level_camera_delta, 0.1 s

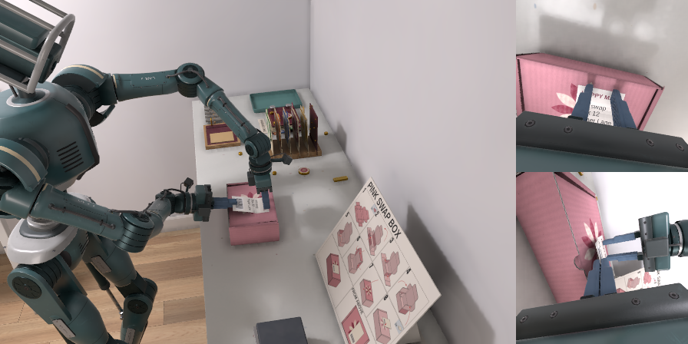R -131 935 1211, 95 21 22, 22 -98 2, 0. L -27 941 1220, 7 100 0, 8 0 -100, 30. Base. Camera 1027, -3 56 83, 100 6 0

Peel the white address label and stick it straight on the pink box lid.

R499500500500500500500 L501506501500500500500 B500500500
